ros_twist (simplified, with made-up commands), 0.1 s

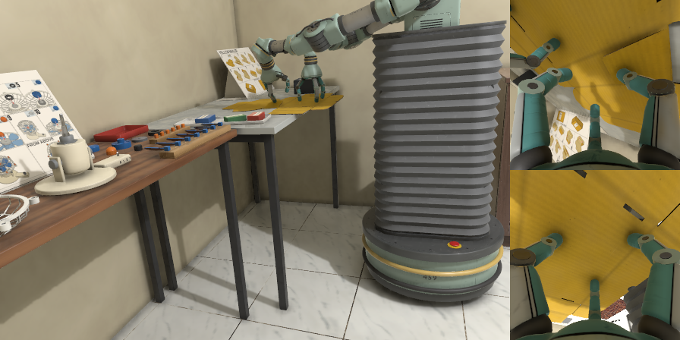R 499 -121 777, 0 0 -100, -100 3 0, 105, tips 0 -61 147, 52 30 147, -53 30 147. L 647 -55 814, -2 -53 -85, 2 85 -53, 75, tips 0 45 147, 40 -23 147, -40 -23 147. Base. Camera 66 1673 1029, 37 -88 -30, -93 -36 -10

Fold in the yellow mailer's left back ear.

right_twist: {linear: {x: 0.000, y: 0.000, z: 0.000}, angular: {x: 0.00, y: 0.00, z: 0.00}}
right_gripper: {position: 0.106}
right_thumb: {thumb_x: 0.000, thumb_y: 0.000, thumb_z: 0.000}
right_index: {index_x: 0.000, index_y: 0.000, index_z: 0.000}
right_middle: {middle_x: 0.000, middle_y: 0.000, middle_z: 0.000}
left_twist: {linear: {x: 0.000, y: -0.007, z: -0.009}, angular: {x: 0.00, y: 0.00, z: 0.00}}
left_gripper: {position: 0.075}
left_thumb: {thumb_x: 0.000, thumb_y: 0.000, thumb_z: 0.000}
left_index: {index_x: 0.000, index_y: 0.000, index_z: 0.000}
left_middle: {middle_x: 0.000, middle_y: 0.000, middle_z: 0.000}
cmd_vel: {linear: {x: 0.000, y: 0.000}, angular: {z: 0.00}}
